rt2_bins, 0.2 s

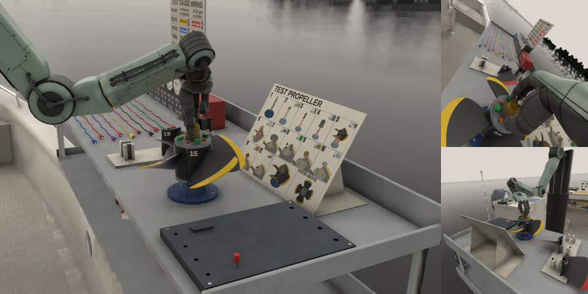R 642 -25 1088, 3 6 -100, 42 90 7, 48, tips 19 24 149, 30 89 150, 9 93 151, -13 49 79. Base. Camera 148 -1184 1466, 43 84 -33, 89 -45 1

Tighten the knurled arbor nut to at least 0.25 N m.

0 134 133 128 123 131 128 153 128 128 128 128 128 128 128 128 128 128 128 128 128 128 128
